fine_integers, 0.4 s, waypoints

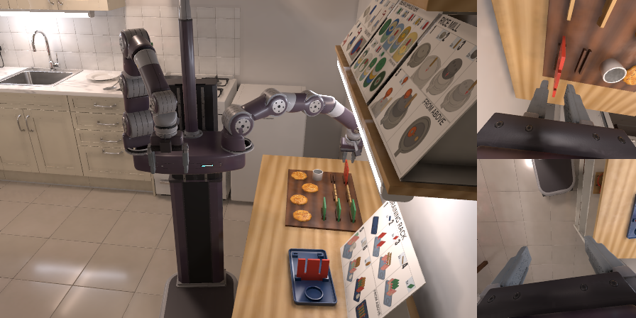R 347 -38 389, 0 0 -100, 0 100 0, 94. L -186 729 132, -34 7 -94, -18 -98 -1, 30. Base. Camera 1459 144 998, -89 3 -46, 4 100 0
34650,-3774,38894,0,-31406,24,9400,-18552,72892,13216,-30457,2709,5378,2971,0,0,0

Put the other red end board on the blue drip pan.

34626,-3757,38903,2,-31404,14,9400,-18592,73068,9616,-30475,2721,5381,2971,5,6,-3
